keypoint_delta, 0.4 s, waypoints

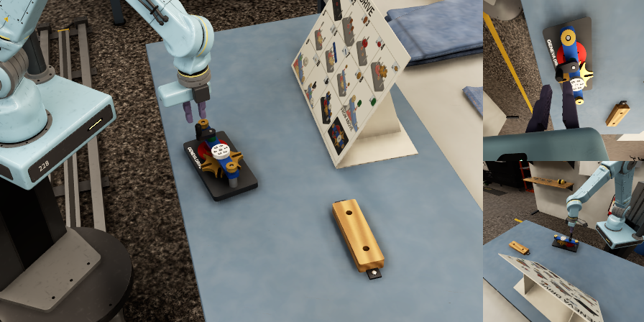R -158 922 1212, 0 100 0, 92 0 39, 18. Camera 1064, -5 66 75, 100 7 0

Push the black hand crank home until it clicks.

R491494503463500484537499515
